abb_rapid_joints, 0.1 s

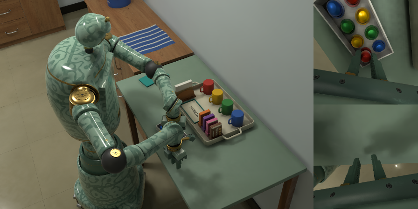R joints 86 63 -93 111 -130 93 -17, 448 -316 847, 0 0 -100, 61 -79 0, 27. L joints 74 -16 -79 63 98 -116 18, 442 -143 839, 0 0 -100, 99 -11 0, 23. Torso joints 285. Base. Camera 526 -1292 2110, -10 73 -67, 99 4 -10
T_ROB_R: MoveAbsJ [85.9,63.2,-93.4,110.8,-129.6,93.0,-16.5], vmax, fine, tool0;
T_ROB_R: g_MoveTo 26.8;
T_ROB_L: MoveAbsJ [73.8,-15.7,-78.7,63.4,98.2,-115.5,17.5], vmax, fine, tool0;
T_ROB_L: g_MoveTo 22.8;
Set_torso [284.9];
Set_base [0.0,0.0,0.0];

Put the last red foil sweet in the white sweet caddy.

T_ROB_L: MoveAbsJ [73.2,-16.1,-78.9,62.4,97.1,-114.6,16.6], vmax, fine, tool0;
T_ROB_L: g_MoveTo 20.7;
